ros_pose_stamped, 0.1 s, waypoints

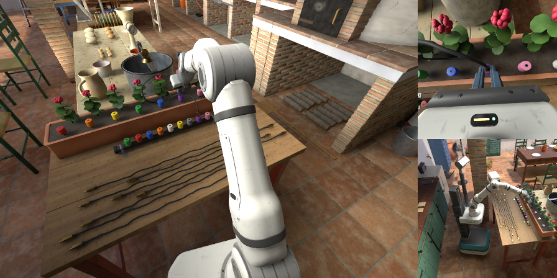R 813 74 974, 58 14 -80, 25 -97 0, 13. Base. Camera 3 131 1446, 68 -16 -71, -23 -97 0
pose: {position: {x: 0.8126, y: 0.0742, z: 0.9737}, orientation: {x: -0.942, y: -0.119, z: -0.312, w: 0.037}}
gripper: {position: 0.0132}
base: {forward: 0.0000, left: 0.0000, turn_left: 0.000}

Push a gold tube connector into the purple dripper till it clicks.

pose: {position: {x: 0.8170, y: 0.0752, z: 0.9697}, orientation: {x: -0.942, y: -0.118, z: -0.311, w: 0.038}}
gripper: {position: 0.0000}
base: {forward: -0.0001, left: 0.0000, turn_left: -0.001}
